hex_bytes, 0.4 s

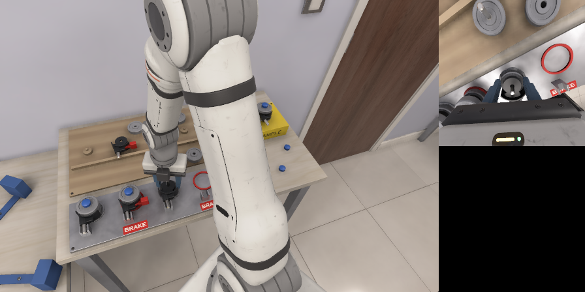R -108 673 418, 0 100 0, 100 0 -4, 48. Base. Camera 1594, 5 76 65, 100 -6 0

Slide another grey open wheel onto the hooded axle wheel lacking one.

8117F27357E4807800620800800800
